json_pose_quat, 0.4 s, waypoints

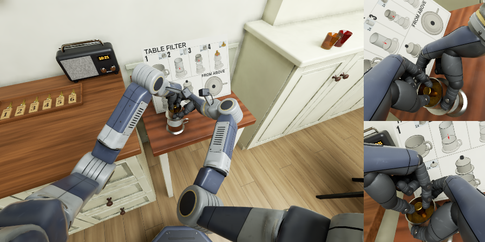R 577 22 122, -3 82 -57, 100 4 0, 52, tips 15 13 124, 24 79 125, 6 80 125, -10 43 56, -22 42 51. L 577 25 144, 0 0 -100, -91 42 0, 0, tips 7 -36 124, 23 -57 126, 7 -45 69, -10 -41 63, -22 -40 56. Base. Camera 109 0 631, 62 -1 -78, -1 -100 0
{"right": {"position": [0.577, 0.022, 0.122], "rotation": [0.333, -0.614, -0.638, -0.324], "gripper": 0.052, "thumb": [0.015, 0.013, 0.124], "index": [0.024, 0.079, 0.125], "middle": [0.006, 0.080, 0.125], "ring": [-0.010, 0.043, 0.056], "little": [-0.022, 0.042, 0.051]}, "left": {"position": [0.577, 0.025, 0.144], "rotation": [0.001, -0.537, 0.843, -0.001], "gripper": 0.000, "thumb": [0.007, -0.036, 0.124], "index": [0.023, -0.057, 0.126], "middle": [0.007, -0.045, 0.069], "ring": [-0.010, -0.041, 0.063], "little": [-0.022, -0.040, 0.056]}, "base": [0.000, 0.000, 0.000]}

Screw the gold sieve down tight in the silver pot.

{"right": {"position": [0.577, 0.022, 0.121], "gripper": 0.037, "thumb": [0.017, 0.051, 0.114], "index": [0.022, 0.059, 0.122], "middle": [0.005, 0.060, 0.119], "little": [-0.021, 0.042, 0.051]}, "left": {"position": [0.578, 0.026, 0.143], "rotation": [0.000, -0.537, 0.843, 0.000], "gripper": 0.004, "thumb": [0.003, -0.032, 0.124], "index": [0.027, -0.060, 0.126], "little": [-0.021, -0.040, 0.056]}}
